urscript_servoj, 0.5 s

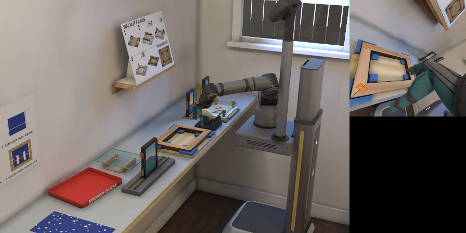R joints -113 55 -75 76 16 85 90, 297 386 157, 0 0 -100, 72 -69 0, 81, tips 12 -10 103, 18 87 105, 3 89 106. Torso joints 484. Base. Camera -647 2527 1102, 42 -83 -37, -89 -45 0
servoj([-1.9763, 0.9641, -1.3055, 1.3287, 0.2730, 1.4795, 1.5750])
rq_move(0)
set_thumb([0.012, -0.010, 0.103])
set_index([0.018, 0.087, 0.105])
set_middle([0.003, 0.089, 0.106])
set_torso([0.484])
set_base([0.000, 0.000, 0.0000])

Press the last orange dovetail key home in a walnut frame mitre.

halt
